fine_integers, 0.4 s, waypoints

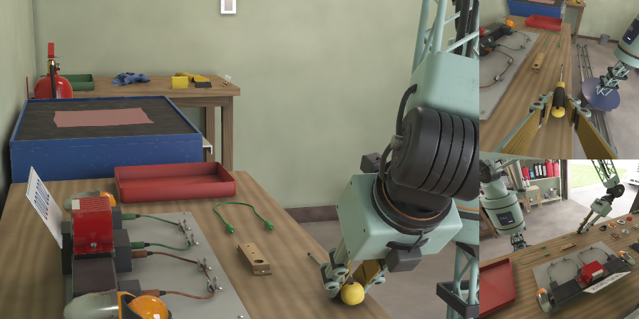R 550 533 31, 0 -70 -71, -100 -1 0, 33. Camera 909 1420 434, -21 -95 -23, -98 22 0
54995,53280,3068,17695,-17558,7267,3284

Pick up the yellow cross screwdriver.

54376,53112,3476,18615,-16856,7730,2810
